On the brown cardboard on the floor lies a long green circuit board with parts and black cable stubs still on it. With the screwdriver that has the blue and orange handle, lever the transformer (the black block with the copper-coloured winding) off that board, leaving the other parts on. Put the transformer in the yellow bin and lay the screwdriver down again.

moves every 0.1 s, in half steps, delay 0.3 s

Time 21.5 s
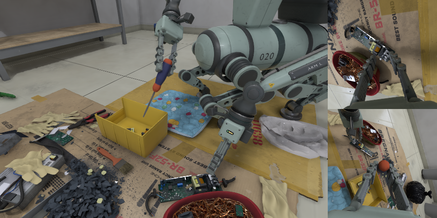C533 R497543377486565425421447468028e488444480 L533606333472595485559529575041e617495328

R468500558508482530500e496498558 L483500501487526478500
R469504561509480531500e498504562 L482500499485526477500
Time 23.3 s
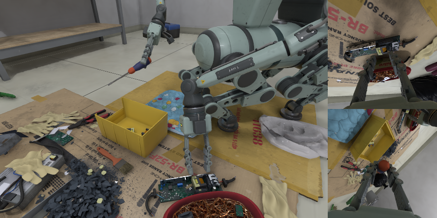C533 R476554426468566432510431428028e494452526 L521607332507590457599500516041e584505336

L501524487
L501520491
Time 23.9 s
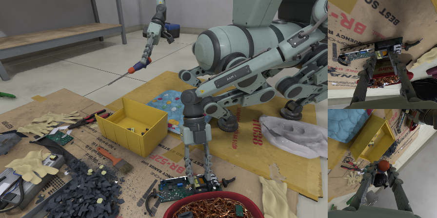C533 R476554426468567432510431428028e494451526 L522614329508590457598500518041e582507339

L499504497
hold
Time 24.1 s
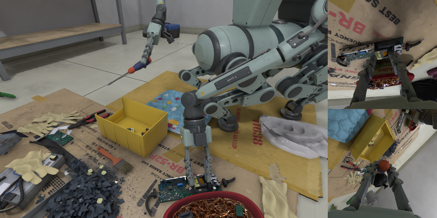C533 R476554426468566432510431428028e494451526 L521615328508590457598500519041e582507339

hold
L501504498499500502460
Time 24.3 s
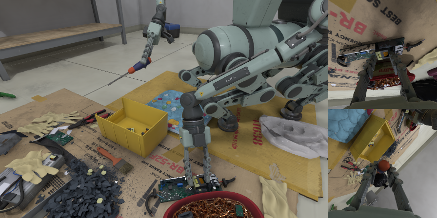C533 R476554426468566432510431428028e494451526 L521615328508590457598500519041e581507340

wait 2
L501502498500500500500
L498502499
hold
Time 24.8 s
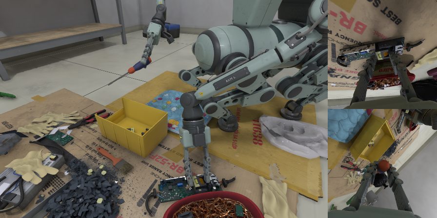C533 R476554426468566432510431428028e494452526 L521615328508590457598500519041e581507340

hold
hold
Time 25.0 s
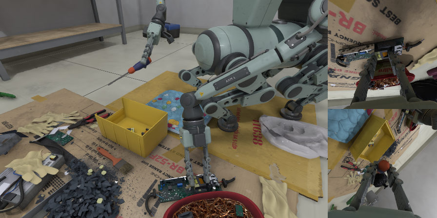C533 R476554426468566432510431428028e494452526 L521615328509590457598499519036e581507340

hold
L498494499
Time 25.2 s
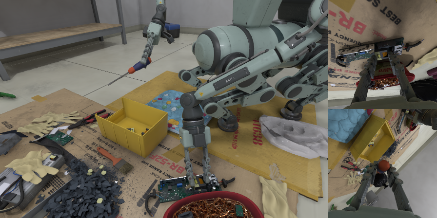C533 R476554426468566432510431428028e494452526 L521615328509590457598499519035e581507340

L498484499
L500472500
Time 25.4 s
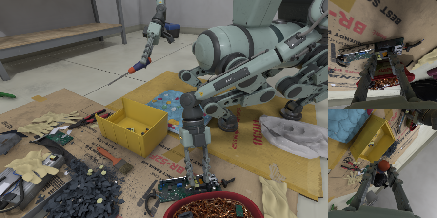C533 R476554426468566432510431428028e494452526 L521615328509590457598500519035e581507340

L500462500
L499446502
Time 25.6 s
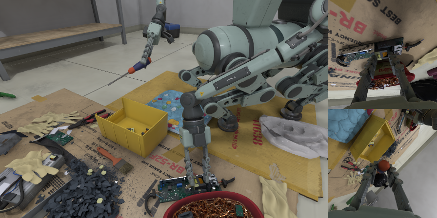C533 R476554426468567432510431428028e494452526 L521615328508590457598500519035e581507340

L500436504500502500500
L500458504
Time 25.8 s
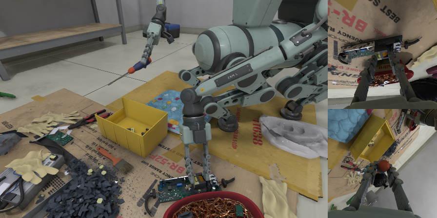C533 R476554426468566432510431428028e494452526 L521611328508590457598500519035e582506338

hold
L500500500
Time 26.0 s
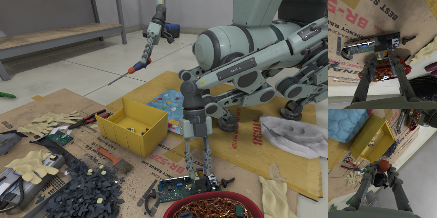C533 R476554426468566432510431428028e494452526 L521605329508590457598500518035e584504335

hold
R501502503501498503500 L499492502
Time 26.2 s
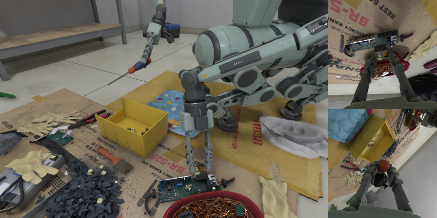C533 R476554426468567432510431428028e494452526 L521601329507590457598500518035e586502332

R497516521505492512500e513520522 L493460508498508499500
R493530540508484521500e526536543 L485424517498518499500
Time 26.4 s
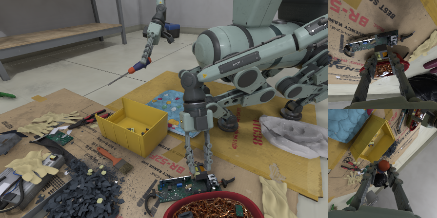C533 R476554426468567432510431428028e494451526 L521601329508590457598500518035e586502332

R489536549510482527500e532540549 L471416529501522498500
R490534552511482528500e532536544 L458430543501524498500
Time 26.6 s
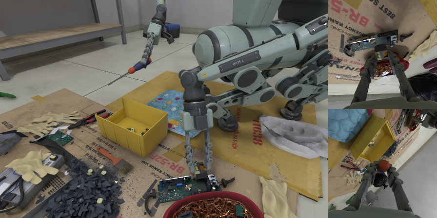C533 R476554426468566432512432428028e494452526 L521600329507590457599500517035e586502332

R491534550513484526500e530532539 L447448555501524498500
R491534550514484524500e526524531 L437464563501522498500
